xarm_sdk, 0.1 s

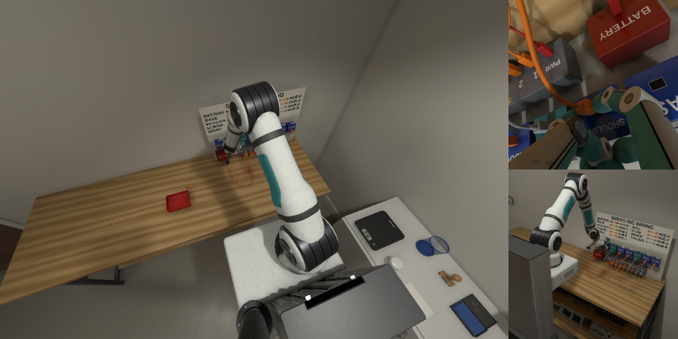R 727 57 166, 65 -11 -75, 76 10 64, 35, tips 0 28 100, 12 -6 144, 16 19 107, -16 18 107, -16 -6 147. Camera 10 164 949, 53 -19 -83, -33 -95 0
arm.set_servo_cartesian([727.4, 56.5, 166.0, 139.3, 8.6, 90.3])
arm.set_gripper_position(188)
arm.move_thumb(0.0, 28.1, 99.8)
arm.move_index(12.4, -5.6, 144.1)
arm.move_middle(15.8, 19.2, 106.8)
arm.move_ring(-15.7, 17.5, 106.6)
arm.move_little(-16.4, -6.3, 147.0)

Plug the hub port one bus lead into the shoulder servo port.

arm.set_servo_cartesian([729.5, 56.1, 165.7, 139.2, 8.5, 90.2])
arm.set_gripper_position(189)
arm.move_thumb(0.0, 28.2, 99.7)
arm.move_index(18.4, -6.5, 144.2)
arm.move_middle(15.8, 19.6, 106.8)
arm.move_ring(-15.4, 18.5, 106.7)
arm.move_little(-20.9, -7.2, 147.1)
